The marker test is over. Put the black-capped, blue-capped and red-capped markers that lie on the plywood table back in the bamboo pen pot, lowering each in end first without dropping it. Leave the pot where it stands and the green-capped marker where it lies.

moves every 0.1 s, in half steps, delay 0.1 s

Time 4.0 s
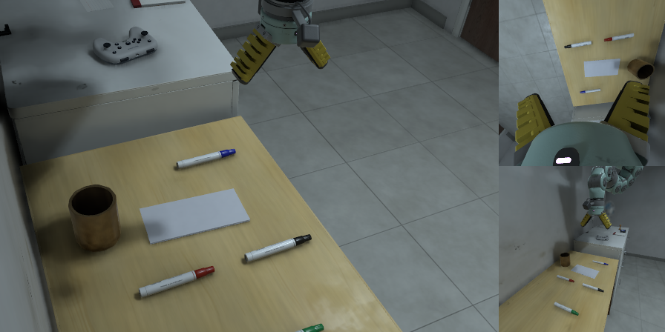C541 R516608428500600501409501458087e508559467

hold
R500502500
R500510500e500510500
R500520500e500522500
R500530500e501534498
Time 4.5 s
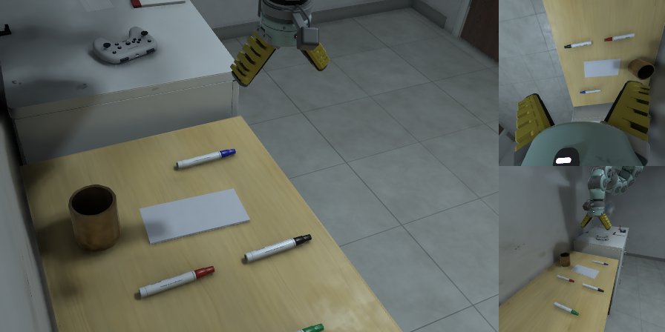C541 R516610428500600501409501458087e508560467

R501540498e500540500
R500548500e500544500
R500552500e499544502
R500548500e499542502
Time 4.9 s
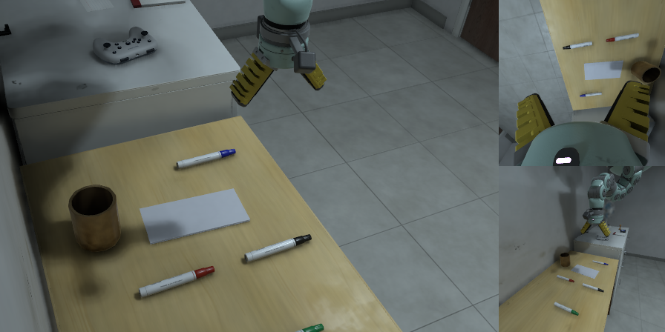C541 R516621427500600501409501458087e508571467

R500542500e500540500
R499538502e500538500
R499538502e500538500
R500538500e500538500
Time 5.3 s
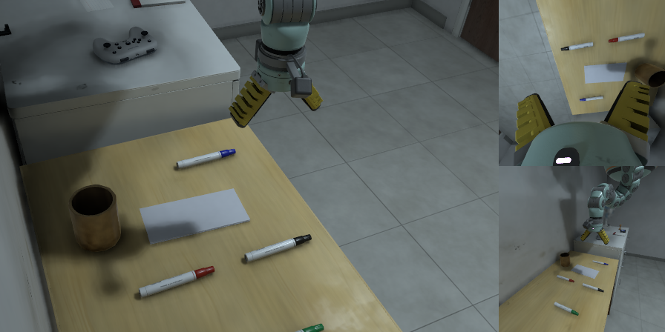C541 R516629428500600501409501458087e508577467

R500538500e500538500
R500536500e500538500
R500540500e500540500
R500540500e500540500
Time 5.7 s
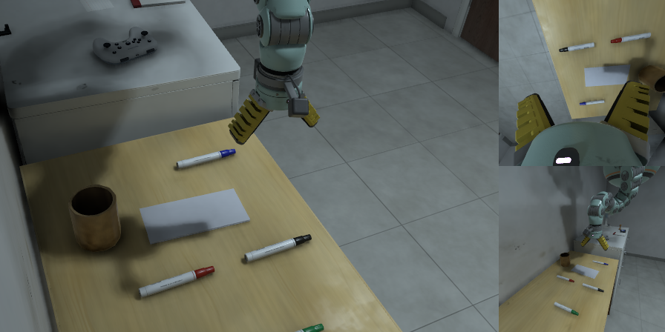C541 R516638427500600501409501458087e508588467

R500538500e500538500
R500538500e500538500
R500538500e500538500
R500538500e500538500
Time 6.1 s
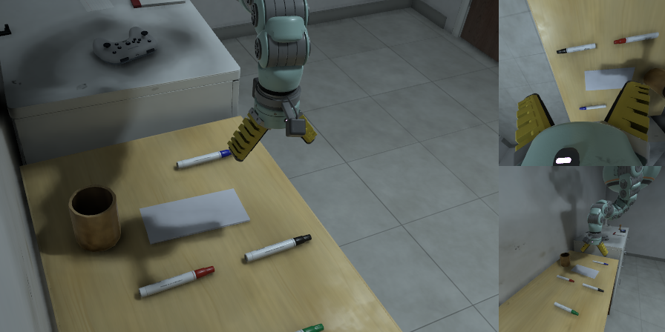C541 R516645427500600501409501458087e508594467

R500536500e500538500
R500538500e500540500
R500542500e500542500
R500542500e500542500
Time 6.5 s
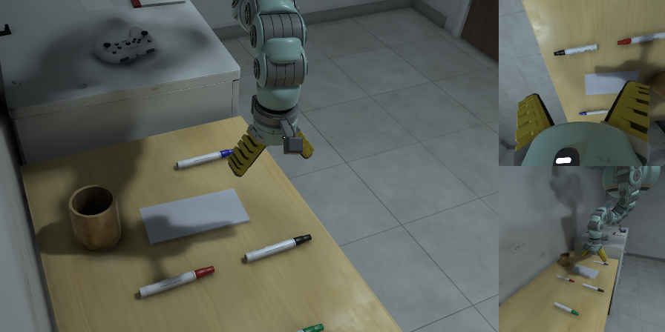C541 R516655427500600501409501458087e508605467

R500540500e500540500
R500534500e502538501
R500524500e503534499
R500512500e502520501
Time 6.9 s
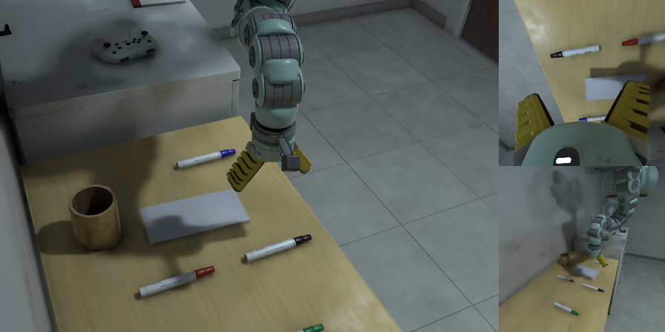C541 R516662428500600501409501458087e508611467

hold
hold
hold
hold
hold
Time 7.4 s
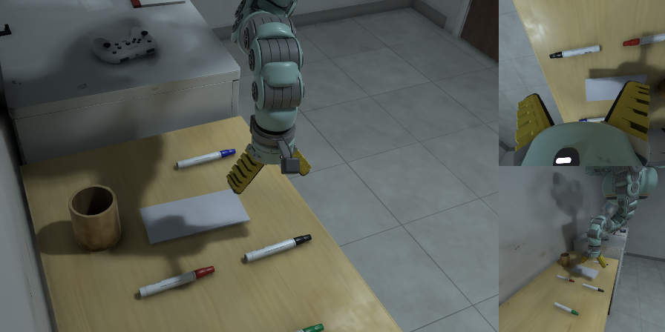C541 R516663428500600501409501458087e508614467

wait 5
R489510477499490504460e475496476
R477518451497478509460e452488451
R463524431496464518460e450482433
R460528422493450525500e465484428
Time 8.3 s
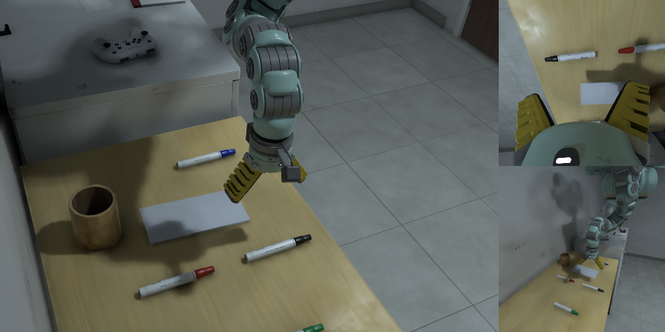C541 R513665422497600500413497451087e503613462

R458532423493440531500
R460532434495432537460
R465530449500430540461
R469528463505432544500
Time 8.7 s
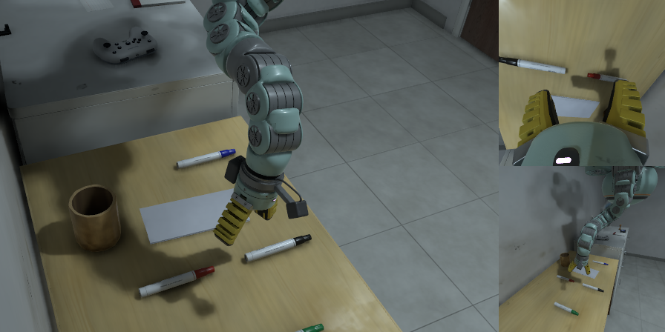C541 R505671406477597491443479421070e499610447

R474528478509434546500
R481530489513434547500
R483530505515440546500
R486528516518446545500
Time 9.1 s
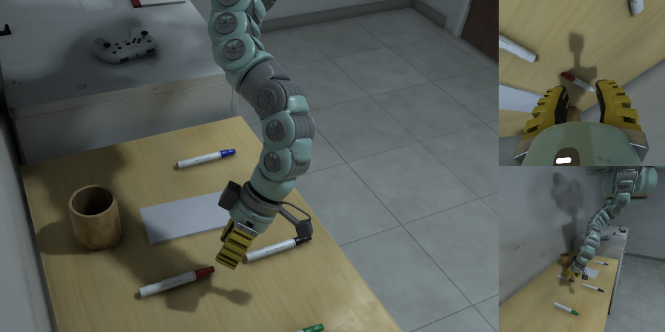C541 R499678400455587479496475403040e503613441

R495526526517456540500
R499522532516466533500
R498518533514476526500
R500514530510482519500
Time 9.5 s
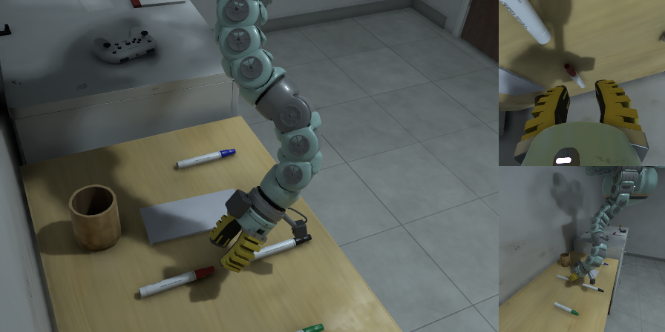C541 R498683405439574471534492406040e507618443

R504508518
R504504508501498503500
R502502501
hold
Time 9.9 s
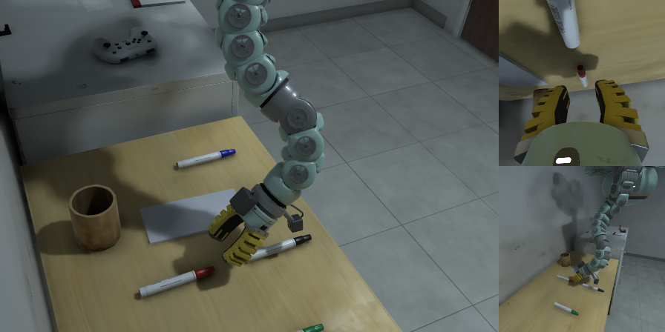C541 R498685410435570469542500409040e508621445

hold
hold
R480516491502500501500
R462532482502500501490
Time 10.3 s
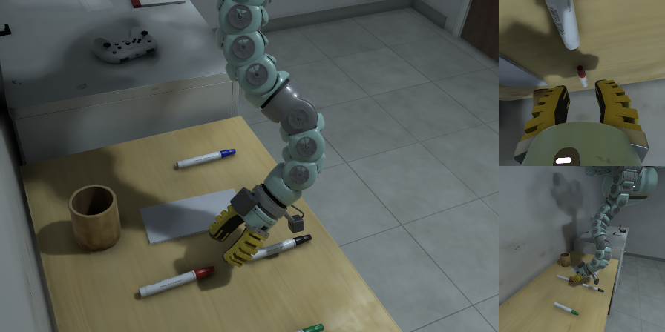C541 R498686409435570470542500409040e508621445

R457538478
R460536481500500500480
R471532485
R480526491
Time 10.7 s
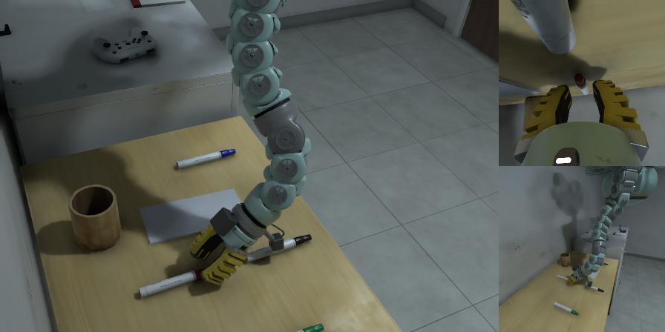C541 R488695405435570470542501409026e511625443

R491516497
hold
hold
R500502500499500497490
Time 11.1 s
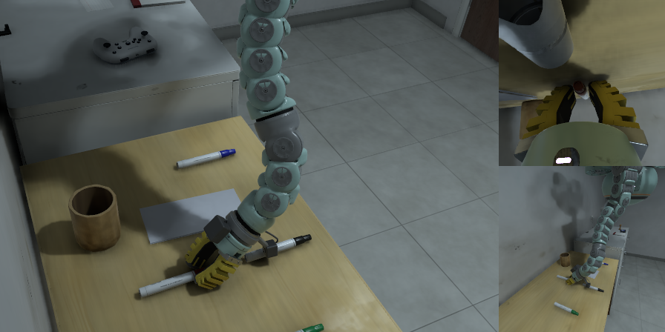C541 R487696404435570470542501409022e513626442

R500502500501500498490
R500502500500500500478
hold
hold
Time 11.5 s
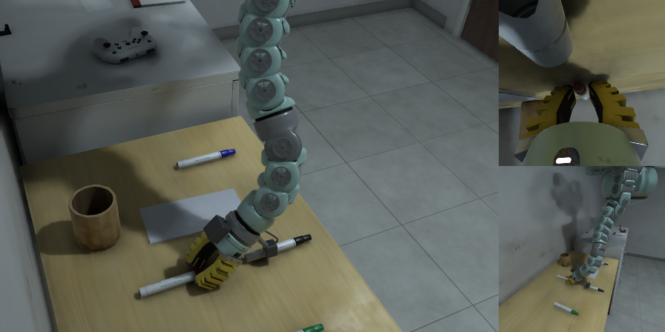C541 R487696404435570470542501409021e512626442

hold
hold
hold
R498492499
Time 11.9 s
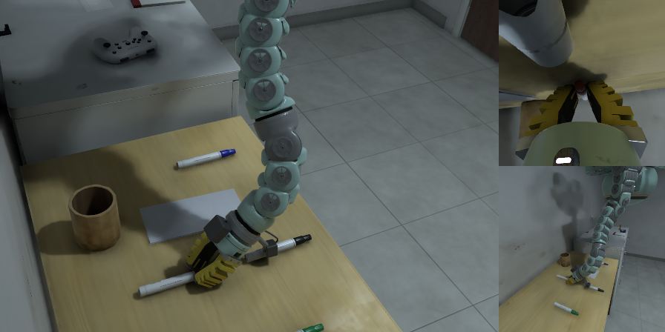C541 R487696404435570470542501409013e512626442

R494472498
R492454497
R490448498
R494460500
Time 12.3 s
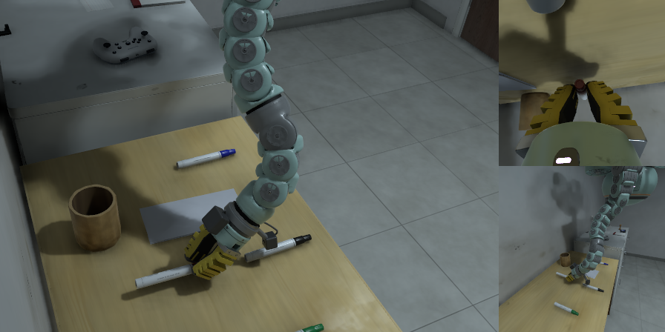C541 R486689404435570470542500409012e507622442

R495480502
R500494500
hold
hold
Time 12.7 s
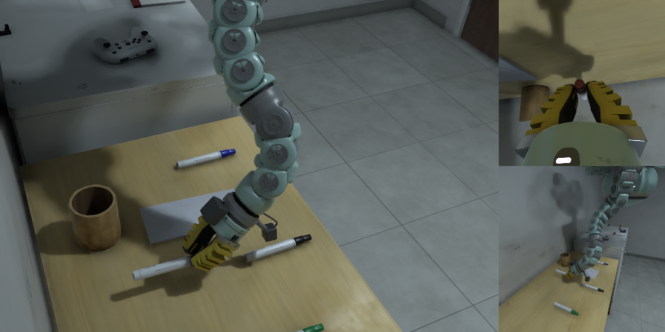C541 R486685404435570470542500409012e503619442

hold
R504474499488514493500
R506446500472530488500
R508426503460546481500
R508420507449558477500
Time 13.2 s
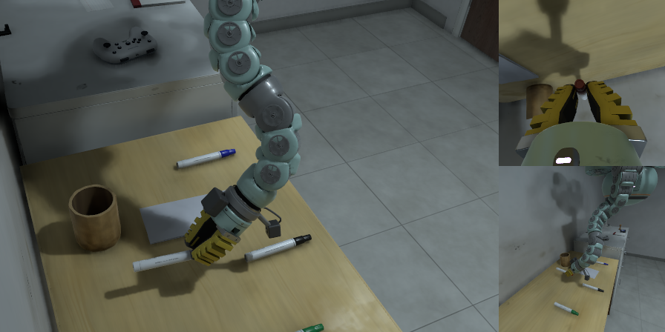C541 R487679404435570470532489406012e501615443

R505424508441566474500
R502434511439570474500
R499442515441572474500
R499446515441572474500
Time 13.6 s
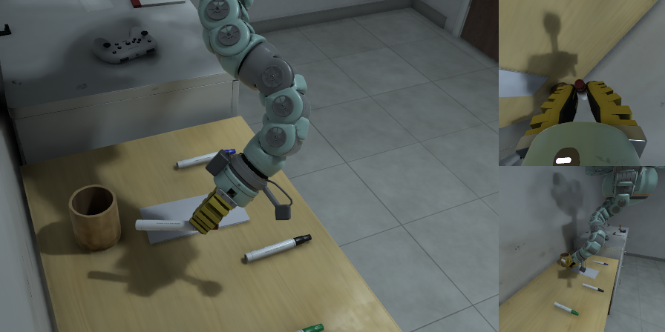C541 R488662406435570472477446419012e499609451

R497452514441572474500
R494456517441572476500
R489462519440574478500
R486464521440576478500
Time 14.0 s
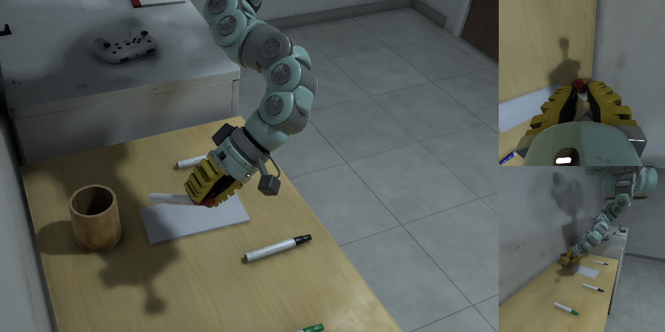C541 R488653409434571476438430464012e501610456

R482468521441576481500
R480470520442574483500
R472474524442574483500
R465476526442574485500
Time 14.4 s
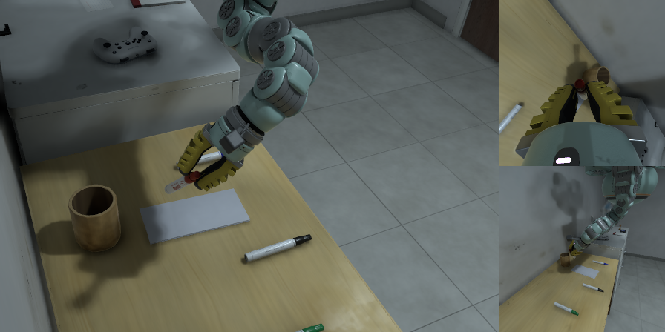C541 R484646413433571481427440533012e506612461

R457480525441574487500
R449484524443574488500
R434488525442574490500
R420490526447568494500
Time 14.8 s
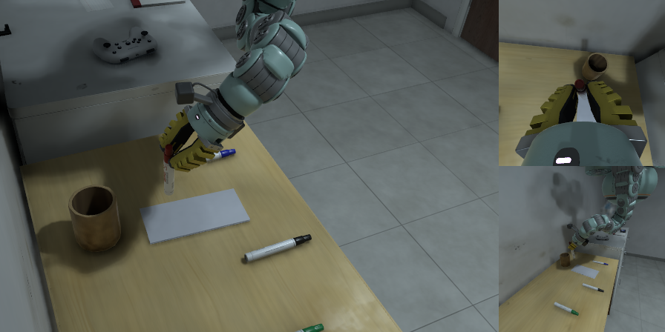C541 R475642419432572488457473586012e511615464

R412496525465546496500e495506492
R411500521485522499500
R419502513
R435506510501500503500
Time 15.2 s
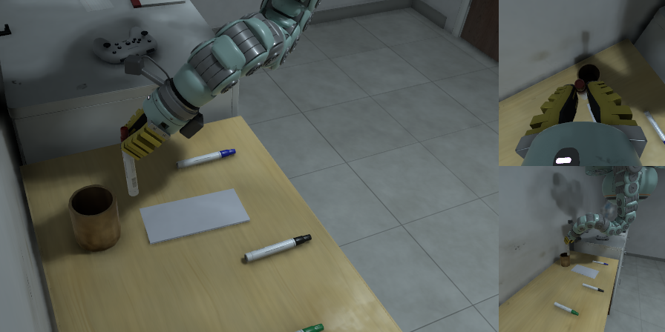C541 R457641424431572494491500600012e511616462

R450504503
R465506502502498501500
R480504501
hold
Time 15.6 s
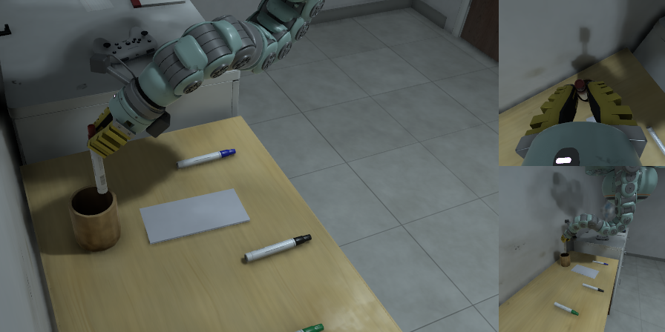C541 R446642425431572494492500600012e505617460

hold
hold
hold
R478504501
R460514500
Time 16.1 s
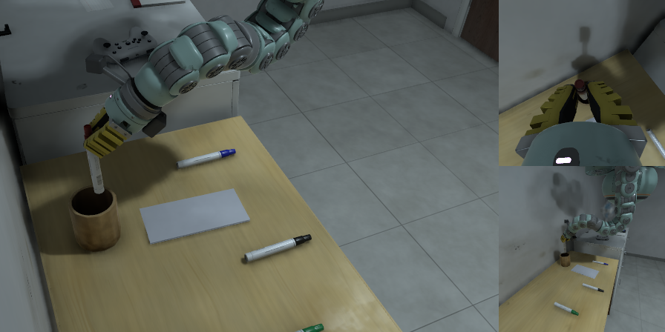C541 R445642425431572494491500600012e505617460

R458536499
R468560499500500500500
R482572502502500501500
R492572499504500501500
